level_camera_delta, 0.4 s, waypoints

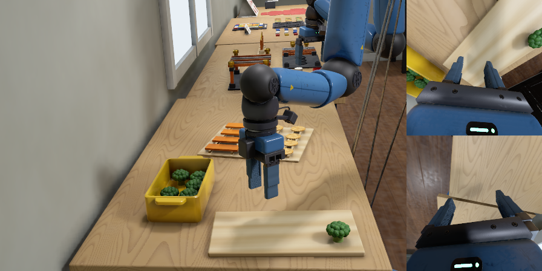R 367 408 1894, -7 99 10, -94 -4 -33, 94. L 90 475 992, 0 100 1, 48 0 -88, 49. Base. Camera 568, -2 33 94, 100 7 0

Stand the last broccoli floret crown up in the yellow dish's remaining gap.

R500500500 L635506406500500499500 B500500500
